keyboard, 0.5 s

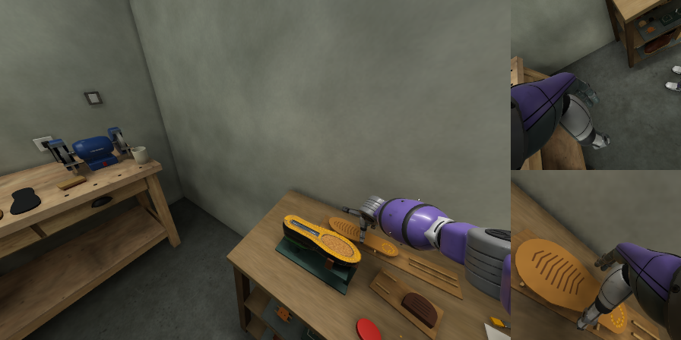R 455 590 474, 11 99 -9, 61 1 79, 96, tips 15 -9 124, 24 103 125, 7 103 126, -10 40 66. L -580 328 163, -19 90 -38, -40 -43 -81, 60, tips 15 -9 124, 24 -84 125, 7 -84 125, -10 -40 66. Base. Camera 646, 0 52 85, 100 0 0

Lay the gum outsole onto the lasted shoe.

R> d2 f23 w1 i1 q1 x6 thumb 0 6 1 index 0 -1 0 middle 0 -3 0
